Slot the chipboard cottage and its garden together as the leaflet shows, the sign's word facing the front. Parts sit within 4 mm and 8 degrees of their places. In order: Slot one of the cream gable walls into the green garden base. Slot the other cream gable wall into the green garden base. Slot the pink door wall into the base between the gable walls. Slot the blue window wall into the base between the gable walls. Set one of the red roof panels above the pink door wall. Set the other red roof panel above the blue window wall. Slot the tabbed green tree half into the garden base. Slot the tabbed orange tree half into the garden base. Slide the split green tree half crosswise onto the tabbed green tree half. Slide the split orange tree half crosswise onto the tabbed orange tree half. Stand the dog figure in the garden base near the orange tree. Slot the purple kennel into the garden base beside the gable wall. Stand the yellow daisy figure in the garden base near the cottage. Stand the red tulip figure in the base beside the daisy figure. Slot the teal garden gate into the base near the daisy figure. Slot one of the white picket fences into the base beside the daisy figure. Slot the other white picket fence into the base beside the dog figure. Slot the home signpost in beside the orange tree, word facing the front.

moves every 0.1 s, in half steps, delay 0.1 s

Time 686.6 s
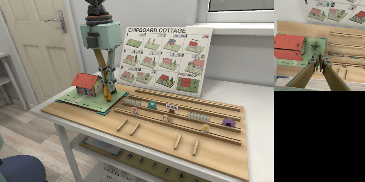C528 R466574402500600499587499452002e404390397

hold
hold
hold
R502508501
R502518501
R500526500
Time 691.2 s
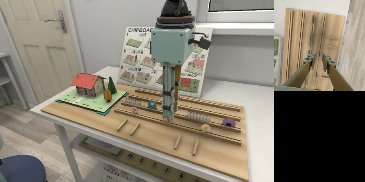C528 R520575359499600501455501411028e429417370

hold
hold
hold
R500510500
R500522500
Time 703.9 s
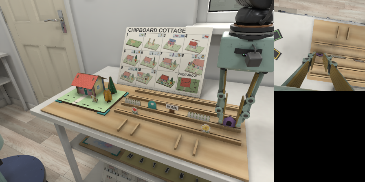C528 R565580353501600500411501545033e452461367

R431430514
R416444518
R404454522500496504500
R400456525501488507500
R394462529501478507500
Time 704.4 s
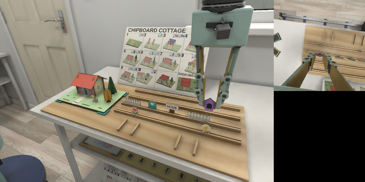C528 R546565357504600500410503544033e437430370

R393468530501472507500
R393472532499468506500
R394474535499466506500
R395478538499464506500
R396480540501464507500
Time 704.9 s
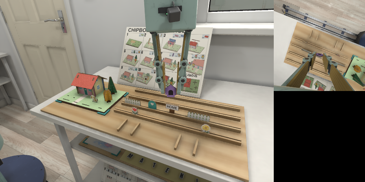C528 R518557365503600500402503520033e419405375

R395484542501466507500
R395486542501466507500
R396486545501466507500
R395488546501466507500
R397490547500466504500
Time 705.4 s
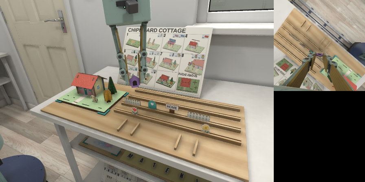C528 R493553375503600500400503491033e402388381

R397494547500464504500
R398496550502464505500
R399498553501466507500
R400498555501466507500
R400500555500466504500
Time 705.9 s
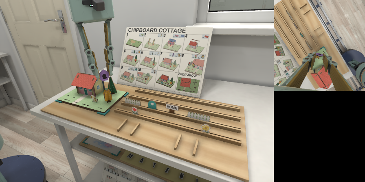C528 R462551389502600500409502458033e385376388

R402504556502466505500
R402506560502464505500
R406508562502464505500
R407510565502466505500
R411516566502466505500
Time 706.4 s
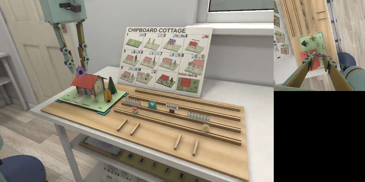C528 R436552405502600499428501431033e371368397

R414520570503466503500
R420528575503468503500
R429536579505472504500
R458550573504480506500
R489556561
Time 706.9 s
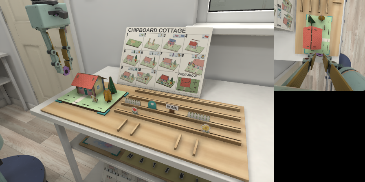C528 R414558424502600499451500413033e365367409

R525566539505498504500
R549572519
R546564504
R526546500
R511522500
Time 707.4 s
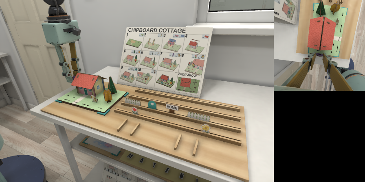C528 R418575433497600500454499411033e384379419

hold
hold
hold
R500502500
hold
hold
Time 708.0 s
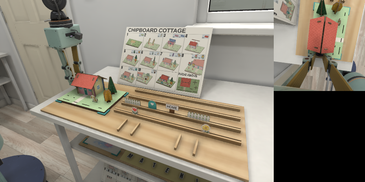C528 R419578433499600501454500411033e386381420

hold
R500510500499500497500
R500518500497500497500
R500516500
R500506500
R502500501
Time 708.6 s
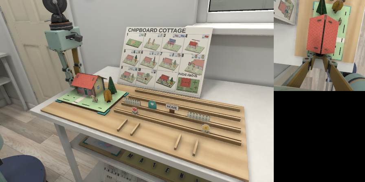C528 R419581433501600499454500411033e388382421

R503502499
R500504500
R500506500
R499508502
R500508500
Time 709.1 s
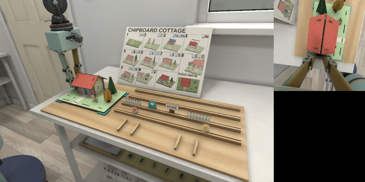C528 R420581433501600499454500411033e389383422

hold
hold
hold
R500500500
hold
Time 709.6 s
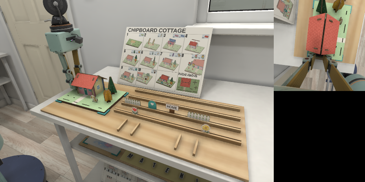C528 R419582433501600499454500411033e390384422

hold
hold
R500500500500500500510
hold
hold
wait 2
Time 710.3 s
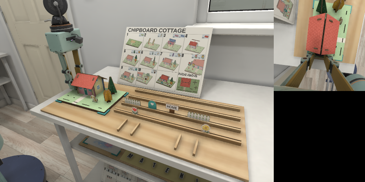C528 R419582433501600499454500411043e390384422

R500490500
R500476500
R497446501
R495420502500498500496
R494406499500496500500
